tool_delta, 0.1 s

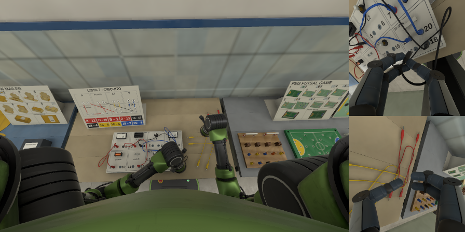R 235 759 321, 46 79 41, 71 -60 37, 15, tips 0 -16 129, 12 16 130, -12 15 130. L -23 779 116, -30 94 16, 76 34 -56, 0, tips 0 6 143, 12 -13 147, -12 2 142. Base. Head 0 62. Camera 905, 0 88 47, 100 0 0

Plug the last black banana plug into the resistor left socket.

R483508526491519455501t500500500i500500500m500500500 L499505513504487497500t500477486i500525488m500510495 B500500500
